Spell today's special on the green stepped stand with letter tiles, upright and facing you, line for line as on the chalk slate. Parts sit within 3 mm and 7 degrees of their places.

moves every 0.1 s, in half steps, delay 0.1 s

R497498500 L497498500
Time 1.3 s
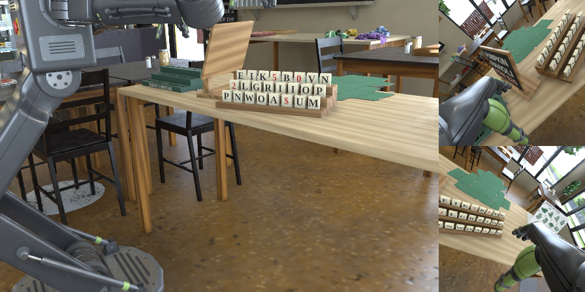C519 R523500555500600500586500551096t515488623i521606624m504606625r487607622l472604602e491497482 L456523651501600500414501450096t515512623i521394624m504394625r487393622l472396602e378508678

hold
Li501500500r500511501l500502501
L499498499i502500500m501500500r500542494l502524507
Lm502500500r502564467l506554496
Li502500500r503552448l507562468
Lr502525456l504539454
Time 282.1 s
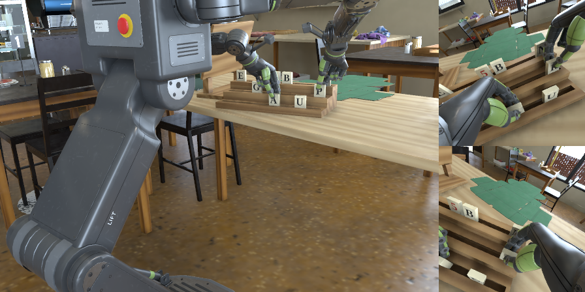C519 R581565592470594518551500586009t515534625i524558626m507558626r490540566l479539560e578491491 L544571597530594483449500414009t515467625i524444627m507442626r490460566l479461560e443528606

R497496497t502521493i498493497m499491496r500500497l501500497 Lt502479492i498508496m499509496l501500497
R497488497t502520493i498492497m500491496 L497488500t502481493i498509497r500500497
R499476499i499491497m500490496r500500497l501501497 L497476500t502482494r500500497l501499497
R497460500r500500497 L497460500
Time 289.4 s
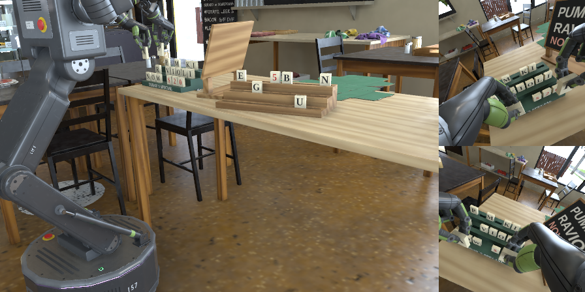C519 R437534707478594526575500566007t515536625i524558625m507558626r490543556l478541551e477464620 L416539731522594475424500435007t515465624i523444625m506443625r490457556l478458551e312510734

R539496595503498500500e480514546 L533504562500498503500
R539500595504498499500t501518493m498490495l500501500 L533506562
R538504596 L533508559501498501500
R539512595501498499500 L532514558
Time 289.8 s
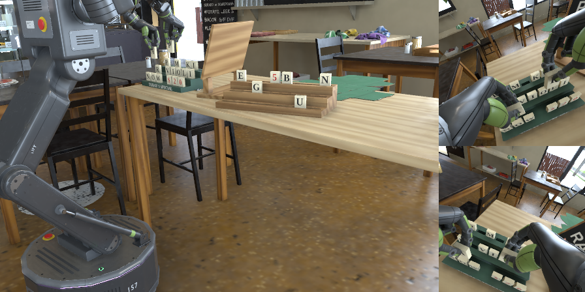C519 R446534729477594527574499567007t515536625i524558625m506558626r490543556l478542551e472468630 L424540746521594474425498434007t515465624i523444625m506443625r490457556l478458551e320511735

R538520590501498499500 L531520553504498502500
R530534576504498499500 L524532543
R523546557 L517540527501498501500
R513556529 L508550512
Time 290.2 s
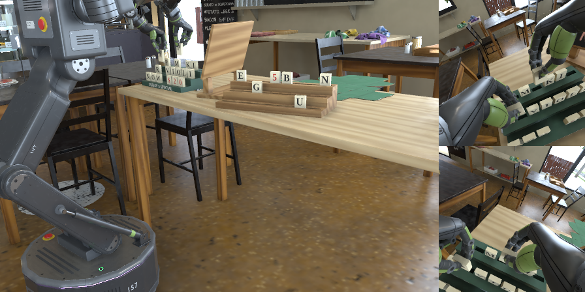C519 R453540747477594527573498569007t515536624i524558625m505557625r490543556l478542551e466477642 L430547757520595475426498433007t515465624i523444625m506443625r490457556l478458551e328512735

R505558506 L503554500e504518496
R502548496 L499546496
R499534496 L497532497
R499518496 L500516497
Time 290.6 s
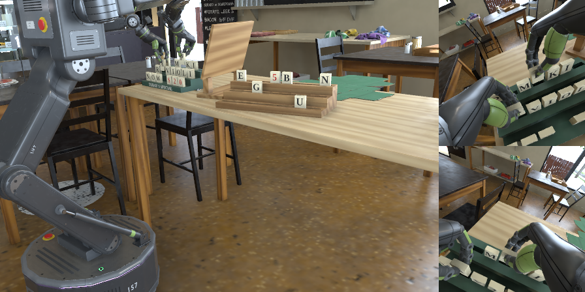C519 R454552750477593528573497569007t515536624i524558625m505557625r490543556l478542551e464486646 L430557758520595475426498433007t515465624i523444625m506443625r490457556l478458551e329516734

L500504497
hold
hold
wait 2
R502496496t500518494 L502496496
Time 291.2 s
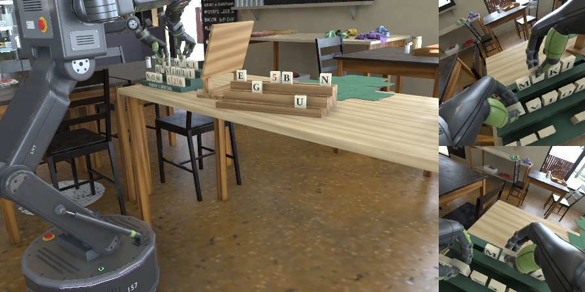C519 R454553750478593528573497569007t515536624i524558625m505557625r490543556l478542551e463487646 L430559758520595476426498433007t515465624i523444625m506443625r490457556l478458551e329517734

R503496494
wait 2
R500498497
hold
R499500496 L500498497
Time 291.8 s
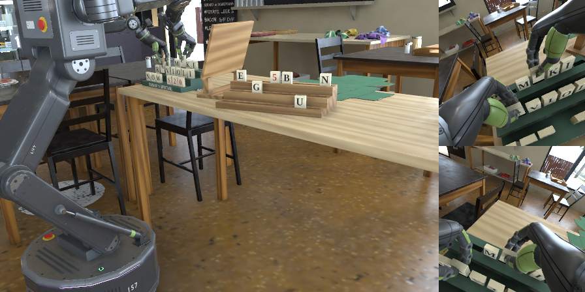C519 R455553750478593528573497568007t514536625i524558625m505558625r490543556l478542551e464487646 L431559758520595476426498433007t515465624i523444625m506443625r490457556l478458551e329517734

R499502496500502500500 L499500496500500497500
R499504496500504500500 L497504494
R501506499 L499506496
R501508499 L501508499
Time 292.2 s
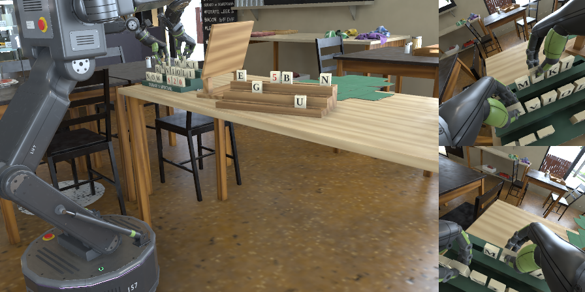C519 R454554750478593528574497567007t514536625i524558625m505558625r490543556l478542551e463487646 L430560757521595475426499433007t515465624i523444625m506443625r490457556l478458551e328518734

R503508497 L503510500
R503508497 L501508499
R500508497 L499506496
R499506496 L499506496
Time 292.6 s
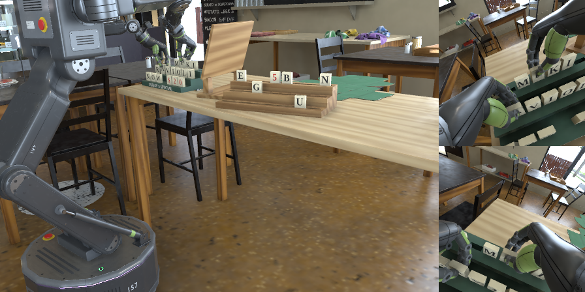C519 R455557750478593528574497567007t514536625i524558625m505557625r490543556l478542551e463489647 L431562758521595475426499433007t515465624i523444625m506443625r490457556l478458551e329519734

R499502496
hold
hold
R500500497t500512496i499494498m500494497 L500500497t501488496i499507498m500505498
R500502497t500503499i500499499m500499499 L500502497t500497499i500502499m500501499
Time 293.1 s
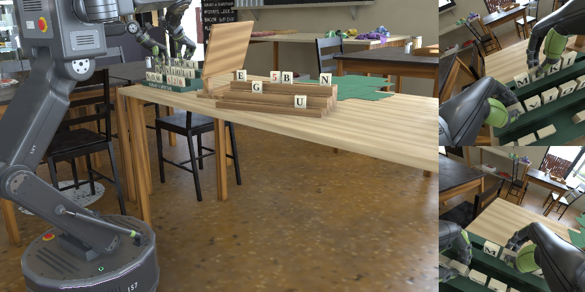C519 R455557750478593528574497567007t514536625i524558625m505558625r490543556l478542551e463489647 L431563758521595475426499433007t515465624i523444625m506443625r490457556l478458551e329519733

R500496497t500498500i500502500m500502500 L500496497t500502500i500498500m500499500
R500484497t500497500i500504500m500503500 L499484496t500504500i500496500m500497500
R499470496t500493500i500507500m500506500r500499501l500500501 L500470497t500506500i500492500m500493500r500500501l500500501
R498462489t500489500i500511500m500511500r500498504l500498504 L499458496t500510500i500489500m500489500r500502504l500501503
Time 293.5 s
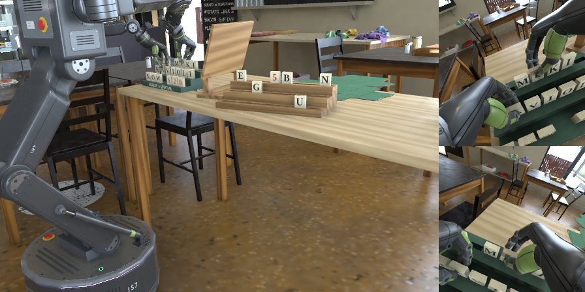C519 R455556750478593528574497567013t514533625i524561625m505560625r490543556l478542551e463489647 L430562758521595475426499433013t514468624i524441625m506441625r490457556l478458551e328519733

R487462460500494500500t501492500i500508500m501508500l501497504 L491450481500494497500t501507500r500501503l501503504
R476466430499490501500r500498506l500499503e539454450 L481448465500490497500m500495500r500502506l500501504
R468474407499488501500r500500504l501498503e545456439 L472456450500488500500l500501502
R462484398499486501500r500500504l501498503e542466439 L464468438500486500500r500500504l500500502
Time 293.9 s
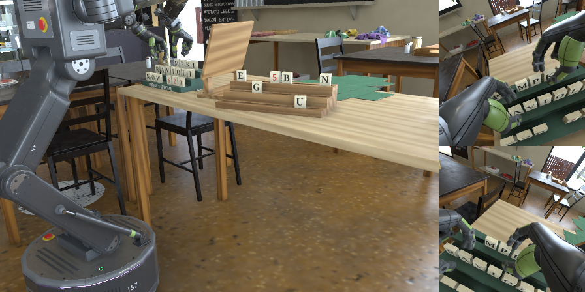C519 R451549740477593527571498571030t515524625i524570625m506569625r490541561l478540555e468481641 L428552753523594477430500429030t515476624i524431625m506431625r490459561l478460555e325516734

R463492395499486501500r500500503l501499503 L461480432499486499500r500500502
R462496398499486501500 L461486429499488499500r500500502l501500502
R462498398497486500500r500500502 L461490429500488500500r500500502
R463498395497486500500l500500501 L461490429500486500500r500500502l500500502e473496498
